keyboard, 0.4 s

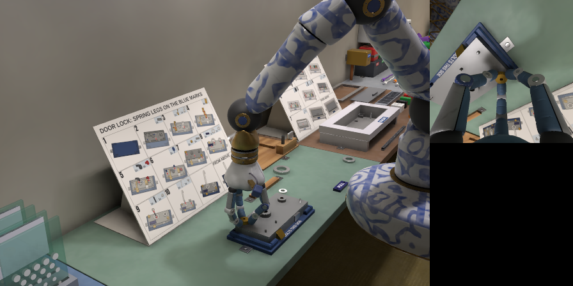R 57 554 942, 0 100 0, -96 0 28, 16, tips 0 -16 146, 14 8 146, -13 8 146. Base. Camera 1426, -1 36 93, 100 2 0

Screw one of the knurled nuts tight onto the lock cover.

> e45 x15
